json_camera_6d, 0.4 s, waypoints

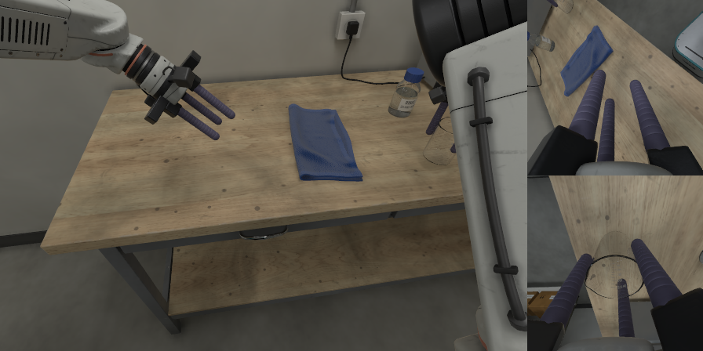R 448 -93 664, 0 69 72, -80 -43 41, 69. L -89 -107 561, 70 49 51, -34 87 -36, 44. Camera 505, 0 -70 -72
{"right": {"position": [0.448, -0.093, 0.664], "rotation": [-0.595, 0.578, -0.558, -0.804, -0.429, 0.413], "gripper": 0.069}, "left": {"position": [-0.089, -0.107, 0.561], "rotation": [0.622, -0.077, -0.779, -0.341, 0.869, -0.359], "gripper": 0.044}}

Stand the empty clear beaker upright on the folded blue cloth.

{"right": {"position": [0.449, -0.097, 0.660], "rotation": [-0.595, 0.578, -0.558, -0.803, -0.430, 0.412], "gripper": 0.063}, "left": {"position": [-0.089, -0.107, 0.562], "rotation": [0.622, -0.077, -0.779, -0.341, 0.869, -0.359], "gripper": 0.044}}
